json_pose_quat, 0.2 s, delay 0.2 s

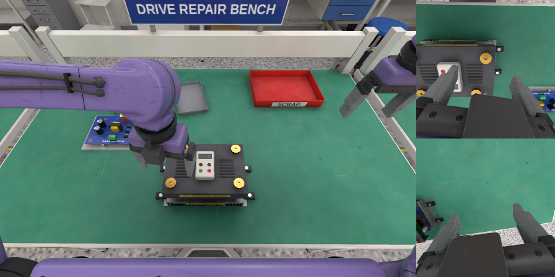R 429 -379 246, 0 0 -100, 0 -100 0, 94. L 312 91 192, -5 3 -100, 18 98 2, 94. Base. Head 0 56. Camera 122 0 575, 57 0 -82, 0 -100 0
{"right": {"position": [0.429, -0.379, 0.246], "rotation": [0.000, -1.000, 0.000, 0.000], "gripper": 0.094}, "left": {"position": [0.312, 0.091, 0.192], "rotation": [0.027, -0.089, -0.996, -0.013], "gripper": 0.094}, "base": [0.000, 0.000, 0.000], "head": [0.000, 0.969]}

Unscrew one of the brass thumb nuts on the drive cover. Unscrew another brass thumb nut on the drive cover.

{"right": {"position": [0.429, -0.380, 0.246]}, "left": {"position": [0.300, 0.097, 0.188], "rotation": [0.000, -0.237, -0.971, 0.000]}, "base": [0.000, 0.000, 0.001], "head": [-0.001, 0.969]}
